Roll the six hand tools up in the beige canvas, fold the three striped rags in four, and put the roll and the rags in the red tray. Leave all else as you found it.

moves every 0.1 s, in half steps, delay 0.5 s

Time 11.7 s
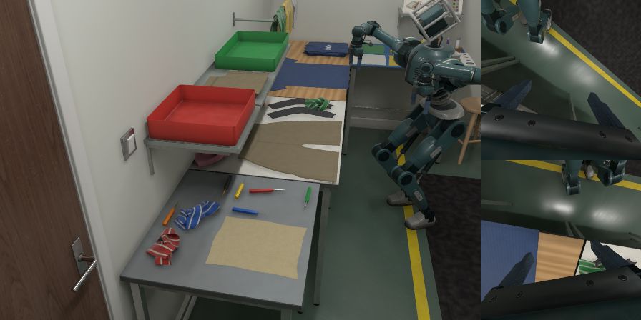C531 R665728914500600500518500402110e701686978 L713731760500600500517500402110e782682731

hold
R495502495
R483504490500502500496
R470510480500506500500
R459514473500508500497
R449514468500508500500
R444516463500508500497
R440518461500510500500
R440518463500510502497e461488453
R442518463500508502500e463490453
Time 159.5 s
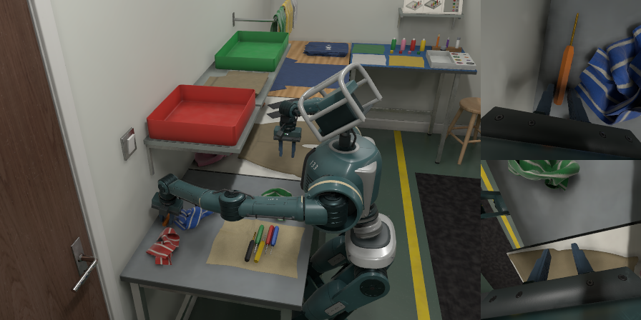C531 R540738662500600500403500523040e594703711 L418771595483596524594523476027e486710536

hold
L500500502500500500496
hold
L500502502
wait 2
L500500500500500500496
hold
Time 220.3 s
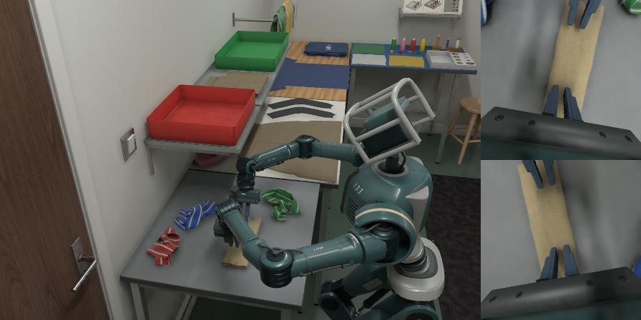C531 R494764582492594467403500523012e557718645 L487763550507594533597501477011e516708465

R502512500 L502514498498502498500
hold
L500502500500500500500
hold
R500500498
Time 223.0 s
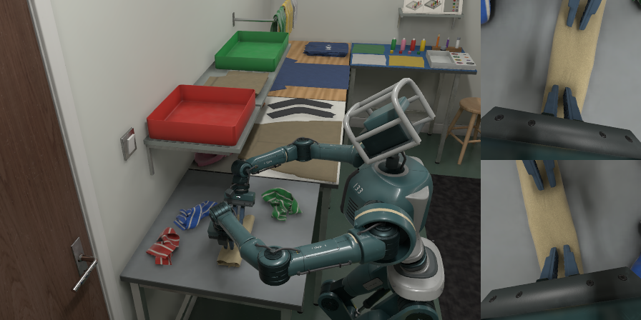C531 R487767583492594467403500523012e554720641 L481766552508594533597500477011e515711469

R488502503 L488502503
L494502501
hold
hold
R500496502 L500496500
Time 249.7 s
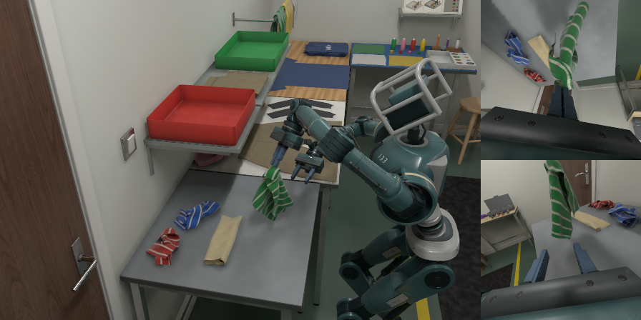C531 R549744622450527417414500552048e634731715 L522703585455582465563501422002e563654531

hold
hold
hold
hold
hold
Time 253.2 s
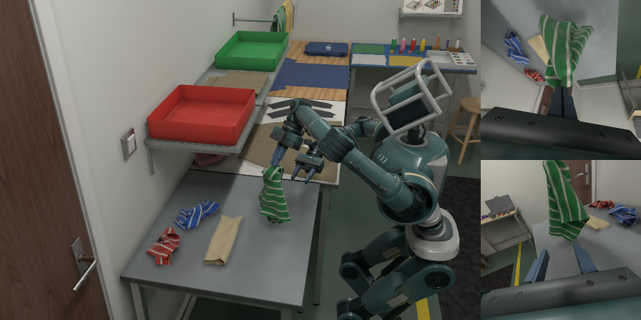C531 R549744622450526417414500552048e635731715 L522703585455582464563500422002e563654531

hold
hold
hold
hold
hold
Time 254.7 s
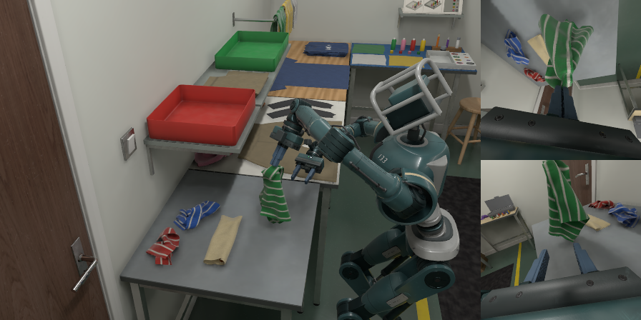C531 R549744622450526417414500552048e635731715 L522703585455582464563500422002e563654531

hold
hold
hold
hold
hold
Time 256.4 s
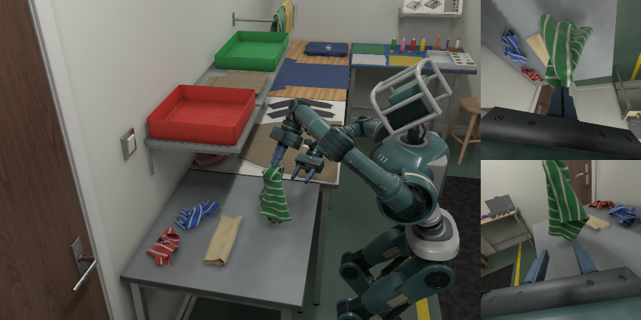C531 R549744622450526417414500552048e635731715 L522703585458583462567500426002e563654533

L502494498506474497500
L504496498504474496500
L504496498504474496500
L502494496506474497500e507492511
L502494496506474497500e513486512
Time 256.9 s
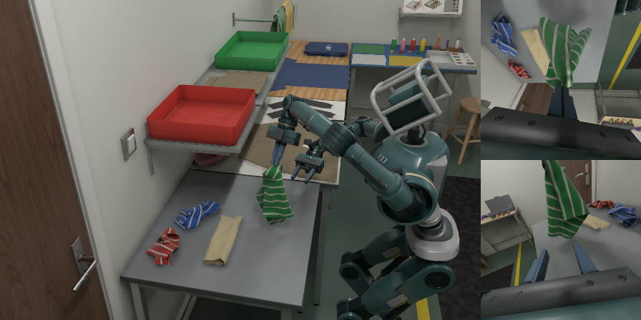C531 R549744622450526417414500552048e634731715 L523702584470586458583501444002e565652536

L504496498506474497500
L504498500506476499500
L502500498506476499500
L502500496506474501500
L502500496506474501500
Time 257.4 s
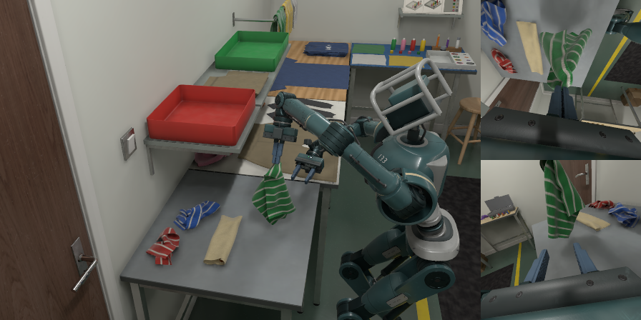C531 R549744622450526417414500552048e635731715 L523700583484589457594501466002e565653539

L502500496506474501500
L502502496506474501500e502498496
L504502498506474501500
L504500498506474501500
L502500498506474501500
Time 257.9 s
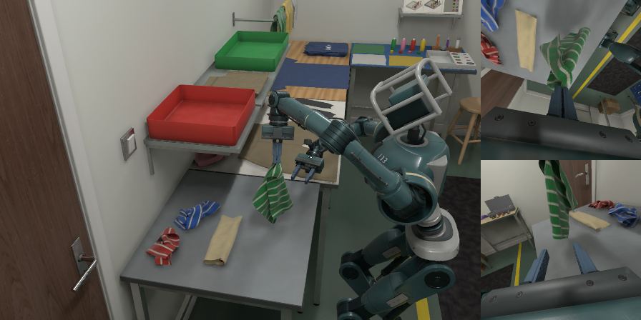C531 R549744622450526417414500552048e635731715 L524700583495592460599501490002e565653540

L502502498508474501500
L502502498508474501500
L502504496506474501500
L502508498506476501500
L502516498504484500500
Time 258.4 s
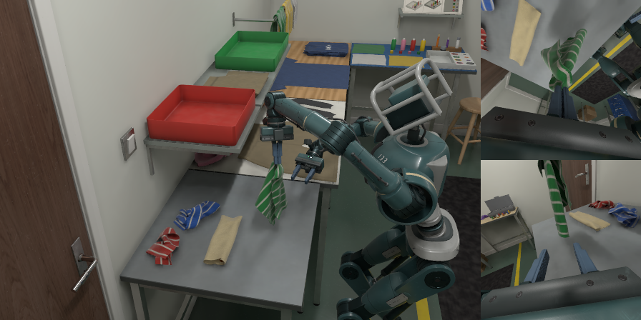C531 R549744622450526417414500552048e635731715 L525700582504594466599502515002e565653539

L502520498502490500500
L500518500
L500514502
L500508500
hold
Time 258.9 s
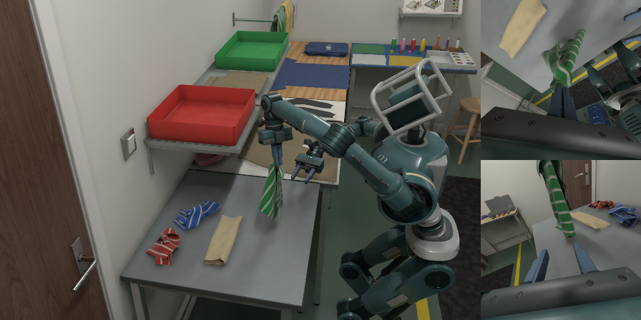C531 R549744622450526417414500552048e635731715 L526701582510596473592501538002e564653535

hold
hold
hold
hold
hold
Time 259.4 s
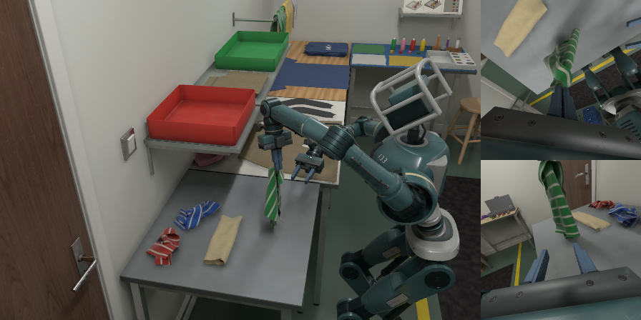C531 R549744622450526417414500552048e635731715 L526705582511596475591500542002e563654534

hold
hold
hold
hold
hold
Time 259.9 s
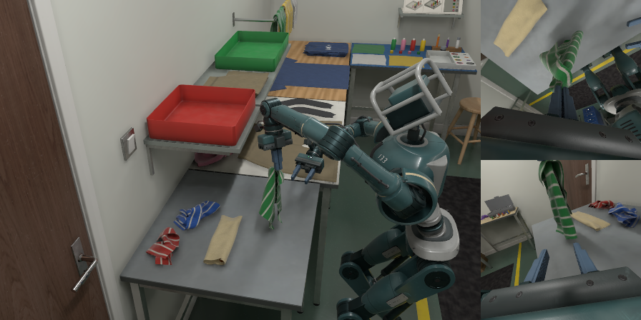C531 R549744622450526417414500552048e635731715 L526705581511596475591500542002e563654534

hold
hold
hold
hold
hold
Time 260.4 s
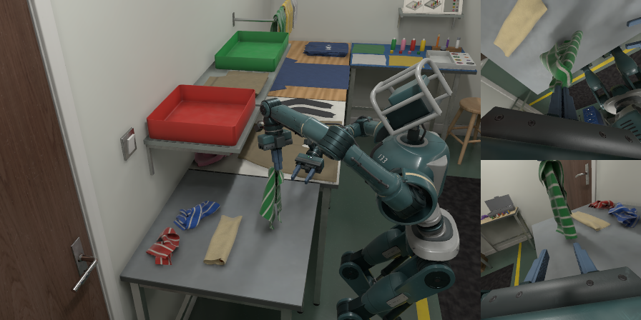C531 R549744622450526417414500552048e635731715 L526705581511596475591500542002e563654534

hold
hold
hold
hold
hold
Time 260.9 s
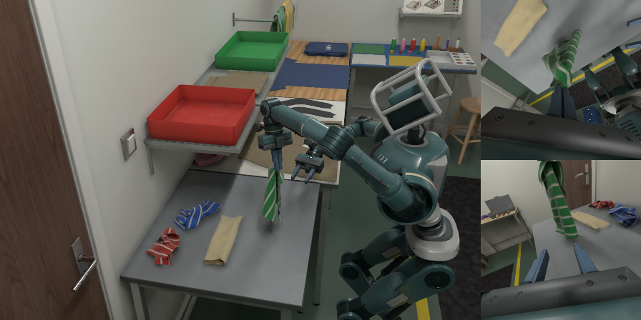C531 R549744622450526417414500552048e635731715 L526705581511596475591500542002e563654534

hold
R488498499500496500500
R474496499500490502497
R462494500498486502500
R454492499498482500496
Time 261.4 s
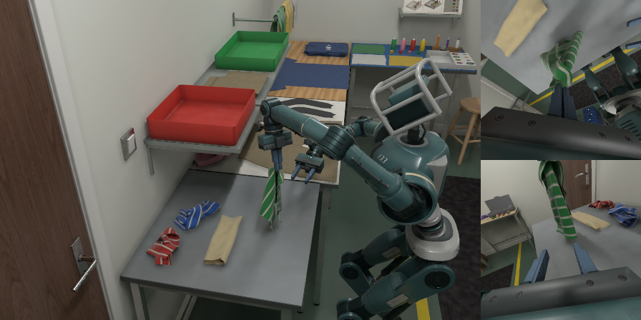C531 R549744622450526417414500552048e635731715 L526705581511596475591500542002e563654534

R446488498498478500500
R438486499498476502496
R436486501498474502500
R436488499498474502496
R436488499498474502500
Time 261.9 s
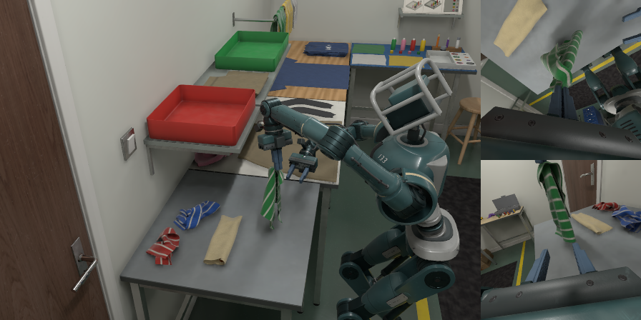C531 R542743622457525413410501544041e630735712 L526705581511596475591500542002e563654534

R440488497498476502496
R448492484500480500500
R458500467500484500500
R474508451
R487514440500498500500
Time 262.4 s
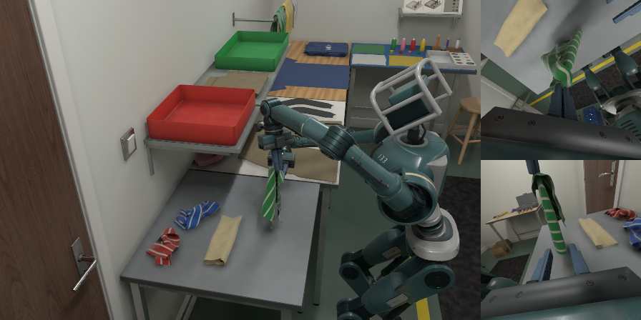C531 R526740622480522405402500521033e609740700 L526705581511596475591500542002e563654534

R495514439
R496512445
R497510457
R499508472
R500502486
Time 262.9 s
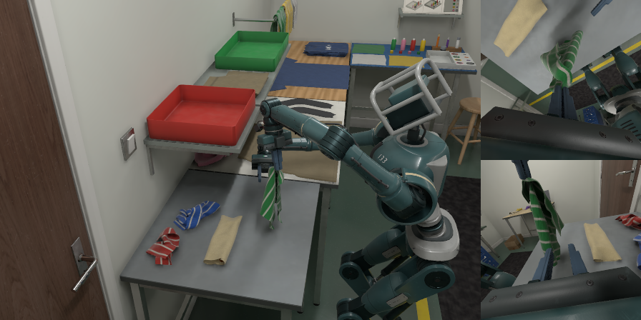C531 R514739613494521402400500506029e590737685 L526705581511596475591500542002e563654534

hold
hold
hold
hold
R501502494
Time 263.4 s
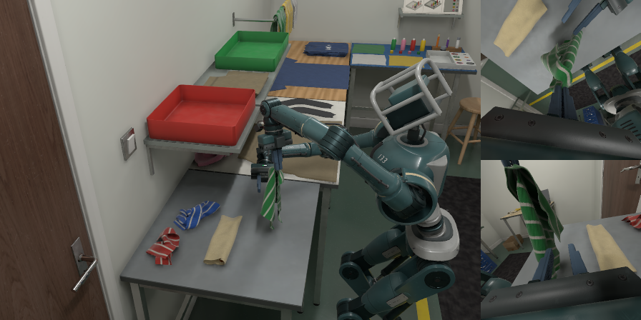C531 R514742601494521402400500506029e588739679 L526705581511596475591500542002e563654534

R500504486500500500497
R499504476
R499504470
R500504466
R498506464
R498506462
R500506464
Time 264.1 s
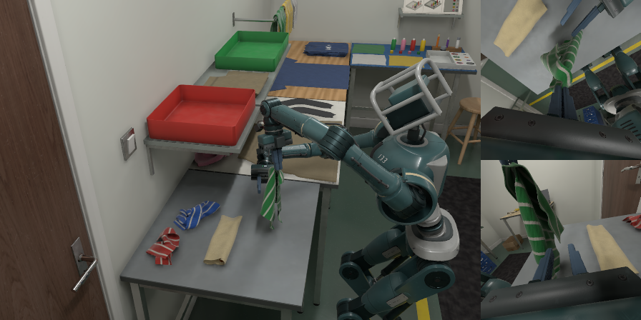C531 R514742600494521402400500506026e587739678 L526705581511596475591500542002e563654534

R500504466
R499504470
R499504476
R500504484e495494495
hold
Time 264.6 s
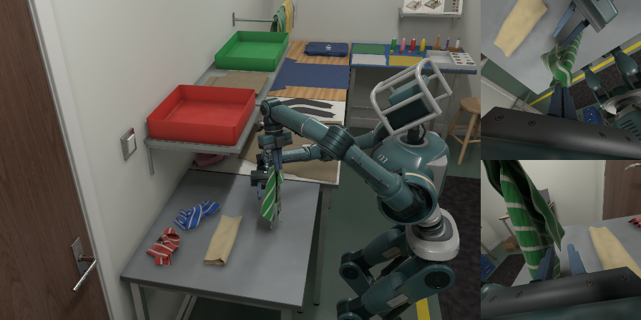C531 R513744590494521402400500506026e585740673 L526705581511596475591500542002e563654534

hold
R500500500
hold
hold
R500500500500500500474
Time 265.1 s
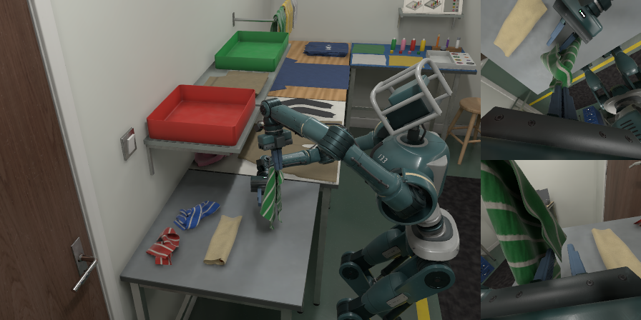C531 R513745583494521402400500506026e583740669 L526705581511596475591500542002e563654534

hold
hold
hold
hold
hold
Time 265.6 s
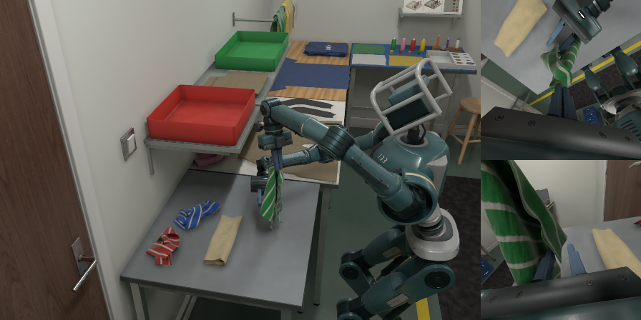C531 R513745583494521402400500506026e583739669 L526705581511596475591500542002e563654534

hold
hold
hold
R507498509504500500500 L504502502502502500500
R514498520508502499500 L509502505504506500500
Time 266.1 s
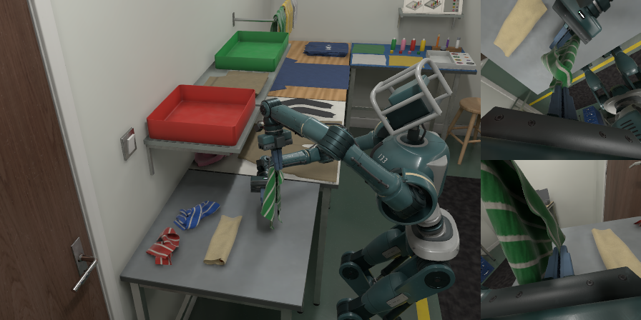C531 R513745583494521402400500506002e583739669 L526705581511596475591500542002e563654534

R523496531514502498500 L515502508508508501500
R528496539518502498500 L517502510510510501500
R531494546521502496500 L519502510510512501500
R536494553523502497500 L523504513512512501500
R538492553525502497500 L523504513512512499500
R536488551523502497500 L523504511512512499500
R534486550521502496500 L523504513512514501500
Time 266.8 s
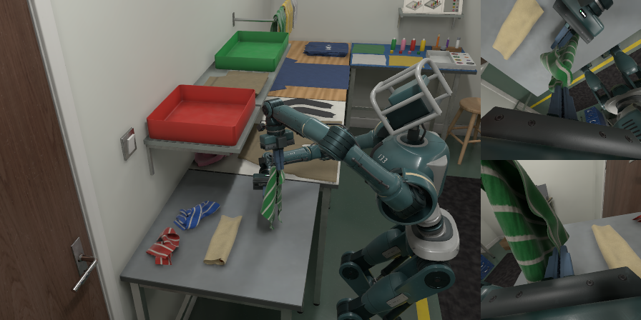C531 R516744587493527404400500507002e585738675 L528706583510597477592499538002e563653532

R536482551521504496500 L525504513512514501500
R537480549521504496500 L525502513512514501500
R537480549521502496500 L523502513512514499500
R537478549519502496500 L523504513512514499500
R537476549518502498500 L523504513512514501500
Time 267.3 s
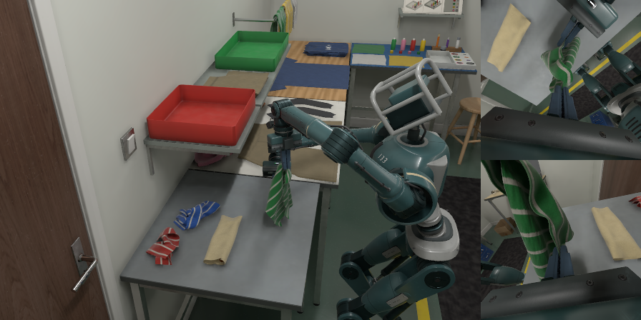C531 R525742600492547412401501510002e591729690 L534707586507599487596497527002e564652526

R537474545520502498500 L523504511512512501500
R538470541521502496500 L523504513514514502500
R540468539521502496500 L523504513514514502500
R540466537521502496500 L523504513512514499500
R540464537521502496500 L525504513512514499500
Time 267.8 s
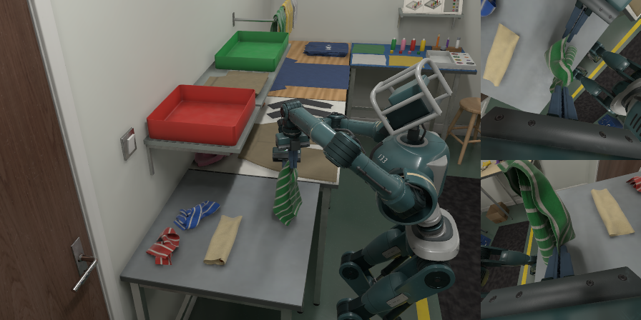C531 R536736614491563423401502514002e598719701 L541708589505600497599495513002e565653521

R540466537521504496500 L525504513512514501500
R540466535523504497500 L523504511512514501500
R540464533523502497500 L523504511512514501500
R541464529525502495500 L523504513512514501500
R543464529527504495500 L523504513512514501500
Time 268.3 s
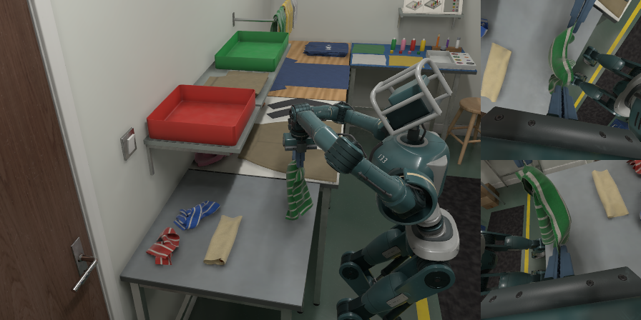C531 R546728626491577437401502517002e605709708 L547709592504600509600496500002e565654515

R541466525527504497500 L521504510510512499500
R538470522523504497500 L519504510510510499500
R528478517517502496500 L515502508508508501500
R519484512512502497500 L509500505506506501500
R509492505 L504500502502504500500
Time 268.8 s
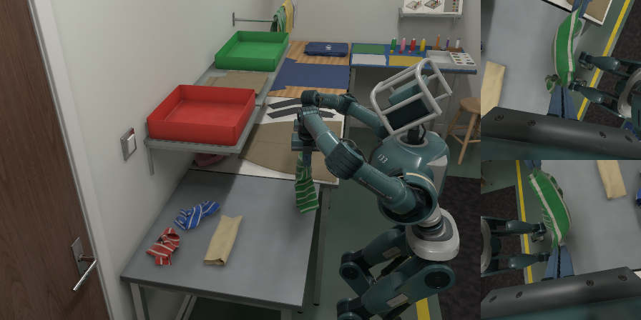C531 R558718635492589454402501520002e609700710 L553710596505598519599498486002e565656511

hold
R500500500
hold
hold
hold
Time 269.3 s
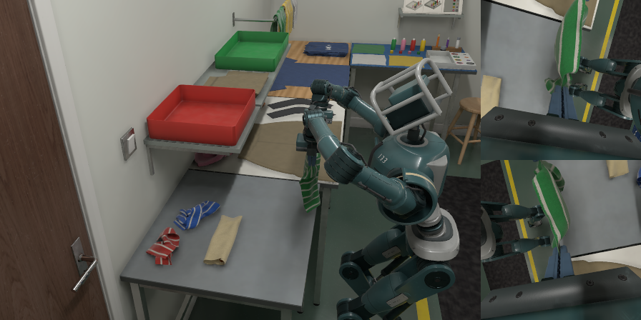C531 R567710640493596472403500523002e610692709 L558711598506596527597500477002e564658509

hold
hold
hold
hold
hold
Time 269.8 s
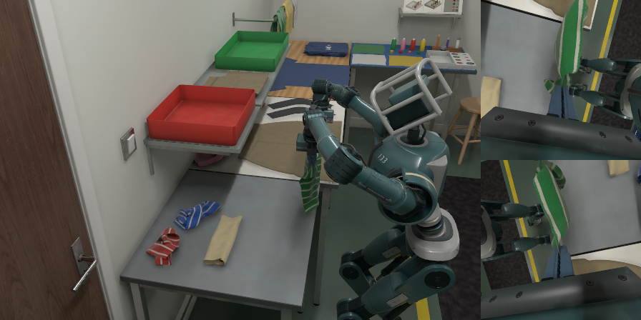C531 R567710640493596473403500523002e610692709 L558711598506596527597500477002e564658509

hold
hold
hold
hold
hold
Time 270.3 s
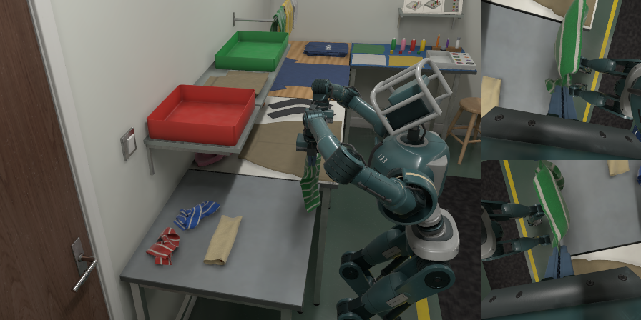C531 R567710640493596473403500523002e610692709 L558711598506596527597500477002e564658509

hold
hold
hold
hold
hold
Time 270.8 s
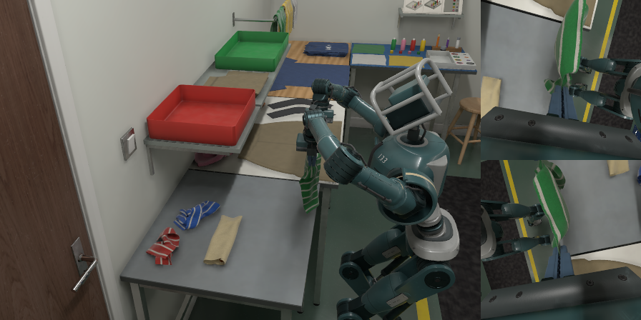C531 R567710640493596473403500523002e610692709 L558711598506596527597500477002e564658509

hold
hold
hold
hold
hold
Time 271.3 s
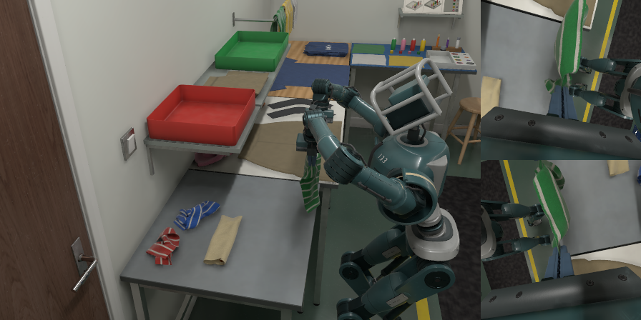C531 R567710640493596473403500523002e610692709 L558711598506596527597500477002e564658509

hold
hold
R498500502
R491504505 L492504503
R481508508502500498500e496496498 L479508506
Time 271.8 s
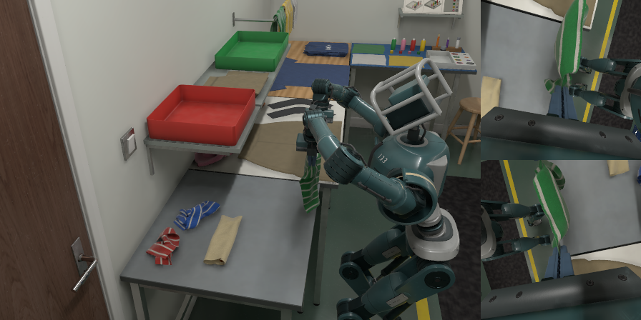C531 R567710640493596473403500523002e610692709 L558711598506596527597500477002e564658509

R471512511 L467514506498500500500
R462514514504500500500 L461516508496500502500
R456520519504500500500 L454520511e489506525
R451522521504502500500 L450524512498500502500
R450528518 L448528512498500502500
R450532514502500500500 L450532510
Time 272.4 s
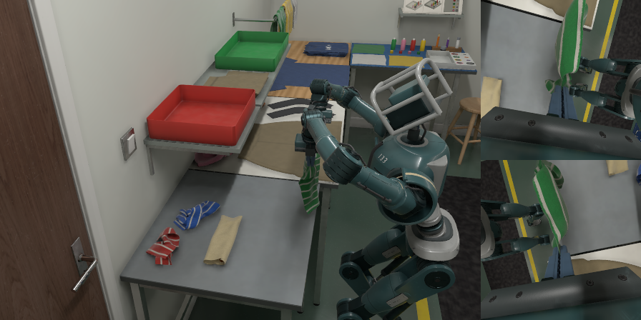C531 R565711641494596473403500523002e609692709 L556712599507596527597500477002e563659510

R452534513 L452532511
R454534511 L454534511
R455534509 L454536511
R455534509 L455536509
R454536511 L455536509
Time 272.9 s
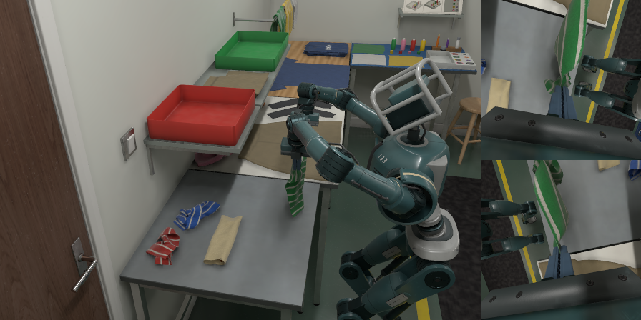C531 R553717646494597476403500523002e605694707 L543718602506597524597500477002e559662516

R456538511 L457538509
R459540509500500502500 L461542510500500502500
R463544508500500504500 L463544508500500504500
R465546508502502504500 L465546508501500506500e490520517
R467548508502502504500 L469548508e492520515
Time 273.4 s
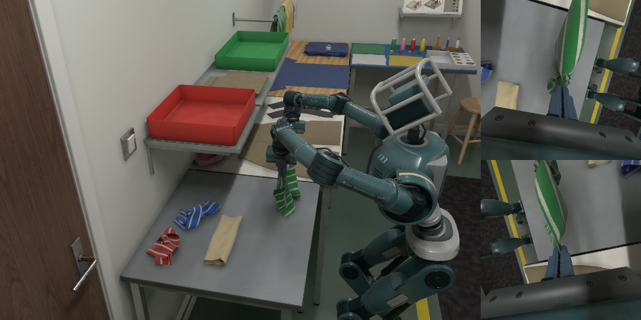C531 R540726649495597477403500523002e600698704 L531727605506597524597500477002e554668522

R469548506501500506500 L469548506502500504500
R469548506501500506500 L469548506502500504500
R471546507 L471546507501500506500
R475540505500500504500 L473540505
R479530506 L479530504
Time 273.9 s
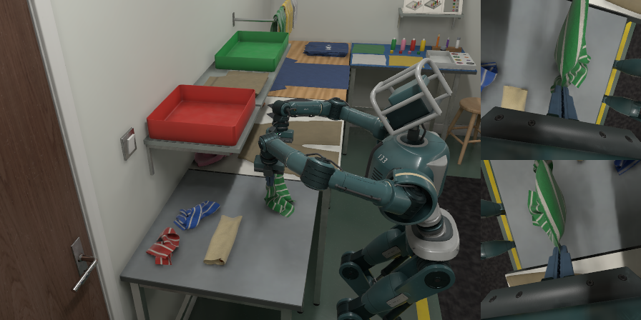C531 R529738652493597477403498523002e596703701 L520739607504597524597502477002e550676527

R485520504502500502500 L485520504500500502500
R494510501 L494510501
R498502500e500496500 L498504500
Re502490502 L500500500
hold
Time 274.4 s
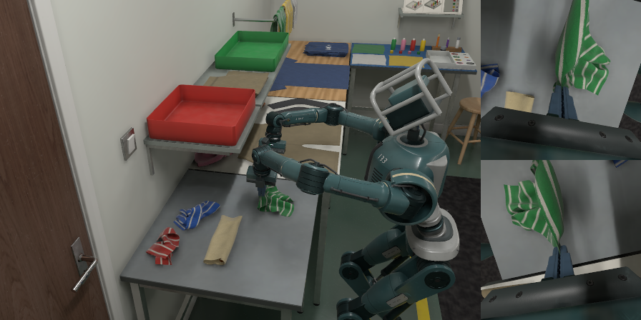C531 R521751654489597478403494523002e594708699 L512752609500597525597506477002e547683531

hold
hold
hold
hold
R510492497498500496500 L508490497500502502500
